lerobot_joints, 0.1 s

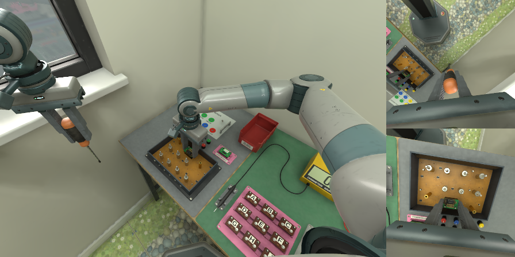R joints 75 29 -91 112 -105 87 -41, 522 -86 34, 0 0 -100, 82 57 0, 45. L joints 88 48 -70 125 -80 106 -102, 485 229 257, -1 0 -100, 0 100 0, 29. Torso joints 706. Base. Head -12 49. Camera 135 -15 628, 64 -14 -76, -21 -98 0
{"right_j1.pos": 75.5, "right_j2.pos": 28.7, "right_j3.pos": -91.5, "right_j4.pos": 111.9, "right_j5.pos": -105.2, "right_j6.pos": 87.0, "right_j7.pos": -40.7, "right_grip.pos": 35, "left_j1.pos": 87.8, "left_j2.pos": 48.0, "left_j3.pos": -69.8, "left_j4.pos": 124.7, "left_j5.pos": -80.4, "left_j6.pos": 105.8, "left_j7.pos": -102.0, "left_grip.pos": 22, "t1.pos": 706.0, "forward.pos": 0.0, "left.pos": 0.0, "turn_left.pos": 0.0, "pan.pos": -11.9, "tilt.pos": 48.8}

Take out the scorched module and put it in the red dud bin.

{"right_j1.pos": 78.4, "right_j2.pos": 28.9, "right_j3.pos": -89.5, "right_j4.pos": 113.5, "right_j5.pos": -101.6, "right_j6.pos": 89.4, "right_j7.pos": -40.0, "right_grip.pos": 27, "left_j1.pos": 87.8, "left_j2.pos": 48.0, "left_j3.pos": -69.8, "left_j4.pos": 124.7, "left_j5.pos": -80.4, "left_j6.pos": 105.8, "left_j7.pos": -102.0, "left_grip.pos": 0, "t1.pos": 706.6, "forward.pos": 0.0, "left.pos": 0.1, "turn_left.pos": 0.0, "pan.pos": -11.8, "tilt.pos": 48.7}
